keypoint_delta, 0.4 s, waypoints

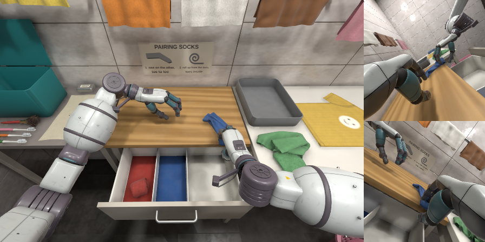R 169 554 372, -1 87 50, -1 -50 87, 42, tips 21 27 153, 30 90 155, 6 89 154. L -47 509 499, 50 86 0, -86 50 0, 36, tips 21 -30 153, 30 -86 154, 6 -86 154. Base. Head 0 48. Camera 1408, 0 74 67, 100 0 0

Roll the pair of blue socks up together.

R498537454502461578503435545t500500500i500500500m500500501 L500500500496503500504498500t500500500i500500500m500500500 B500500500 E500499
